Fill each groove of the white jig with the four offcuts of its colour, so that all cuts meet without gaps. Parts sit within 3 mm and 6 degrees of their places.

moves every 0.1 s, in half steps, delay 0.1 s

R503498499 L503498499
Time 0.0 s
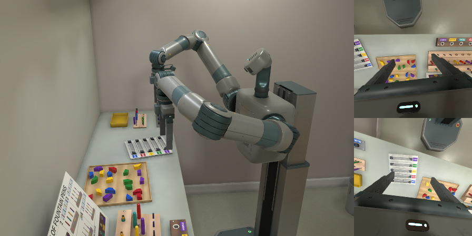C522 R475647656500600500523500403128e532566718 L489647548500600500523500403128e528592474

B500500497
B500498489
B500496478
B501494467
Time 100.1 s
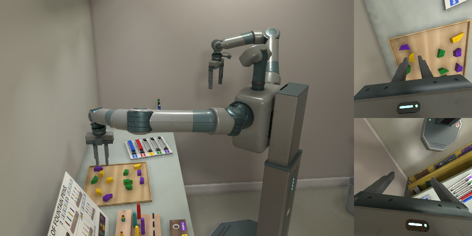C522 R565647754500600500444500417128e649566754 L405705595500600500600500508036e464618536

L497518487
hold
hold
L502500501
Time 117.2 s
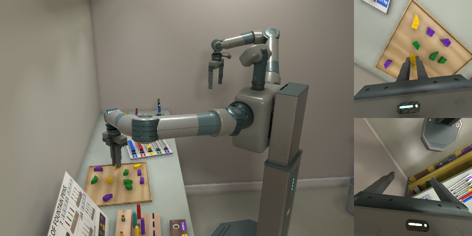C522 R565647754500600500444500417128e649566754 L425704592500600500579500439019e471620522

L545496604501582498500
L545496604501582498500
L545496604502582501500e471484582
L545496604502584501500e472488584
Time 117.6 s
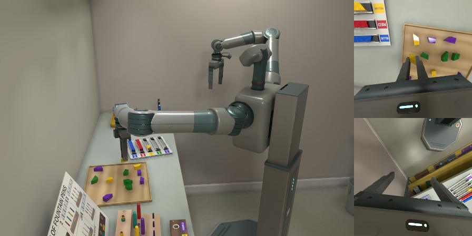C522 R565647754500600500444500417128e649566754 L433703612500600499536499407019e465618533

L545496604500584500500e474488590
L543496603501582498500e476494591
L543496603501582498500e478494594
L543496603502582501500
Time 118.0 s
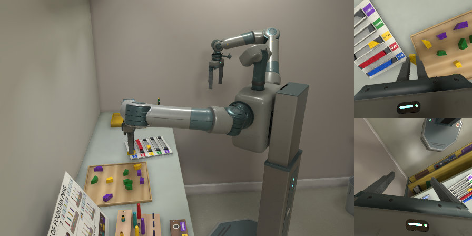C522 R565647754500600500444500417128e649566754 L440703630500600499487499401019e461616548

L545496604502584501500
L545498604502584501500
L543498603500584500500
L543500603500582500500e495504605
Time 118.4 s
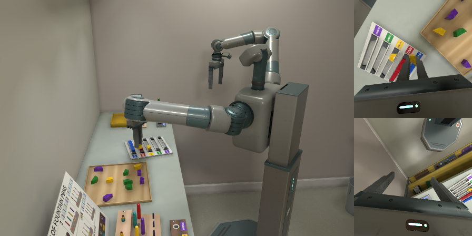C522 R565647754500600500444500417128e649566754 L446702645500600500447500415019e458616563

L541500603500582500500e499504602
L539502593502574501500e502508592
L535504579503562499500e503510580
L525508554502546501500
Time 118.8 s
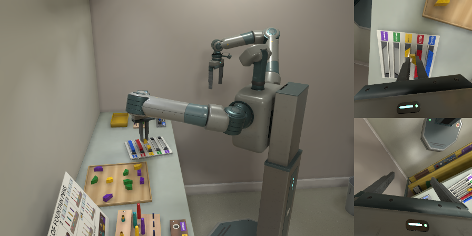C522 R565647754500600500444500417128e649566754 L454703665500600499412500453019e457616580

L515508537502532501500
L509512518
L505514507
L502510501
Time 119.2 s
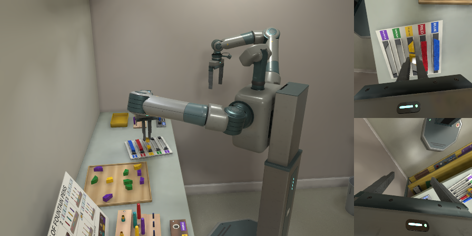C522 R565647754500600500444500417128e649566754 L456705671500600500405500470019e458618588

hold
L501500498500500500500
hold
hold
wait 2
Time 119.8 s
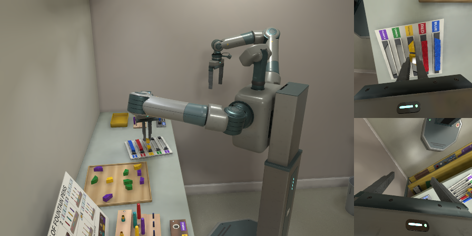C522 R565647754500600500444500417128e649566754 L456706671500600500405500470019e458619588

L500498496
L498498495
hold
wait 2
L504508497
